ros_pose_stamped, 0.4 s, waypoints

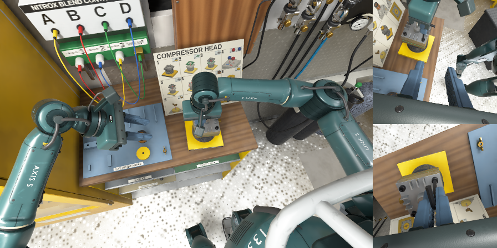R 457 51 200, 2 -1 -100, 16 99 0, 5. L 419 220 327, -1 -71 -71, -100 2 -1, 34. Base. Camera 190 168 807, 41 -11 -91, -26 -97 0
right_pose: {position: {x: 0.4567, y: 0.0506, z: 0.1998}, orientation: {x: 0.081, y: 0.997, z: -0.002, w: 0.009}}
right_gripper: {position: 0.0054}
left_pose: {position: {x: 0.4188, y: 0.2199, z: 0.3271}, orientation: {x: 0.646, y: -0.660, z: 0.271, w: 0.271}}
left_gripper: {position: 0.0337}
base: {forward: 0.0000, left: 0.0000, turn_left: 0.000}

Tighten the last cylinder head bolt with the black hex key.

right_pose: {position: {x: 0.4565, y: 0.0508, z: 0.1998}, orientation: {x: 0.196, y: 0.981, z: -0.004, w: 0.010}}
right_gripper: {position: 0.0000}
left_pose: {position: {x: 0.4186, y: 0.2200, z: 0.3271}, orientation: {x: 0.646, y: -0.660, z: 0.271, w: 0.271}}
base: {forward: -0.0002, left: 0.0000, turn_left: 0.000}
